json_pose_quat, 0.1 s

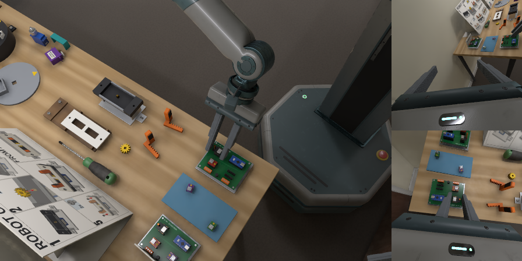R 551 -149 41, 50 9 -86, 18 -98 0, 32. L 608 275 240, 70 -52 -48, -70 -65 -31, 128. Camera 795 71 851, -27 -33 -90, -72 70 -4
{"right": {"position": [0.551, -0.149, 0.041], "rotation": [0.025, -0.961, -0.088, -0.261], "gripper": 0.032}, "left": {"position": [0.608, 0.275, 0.240], "rotation": [0.070, 0.754, -0.415, 0.505], "gripper": 0.128}}

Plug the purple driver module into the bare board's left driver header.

{"right": {"position": [0.552, -0.149, 0.046], "rotation": [0.024, -0.962, -0.084, -0.260]}, "left": {"rotation": [0.070, 0.753, -0.414, 0.506]}}
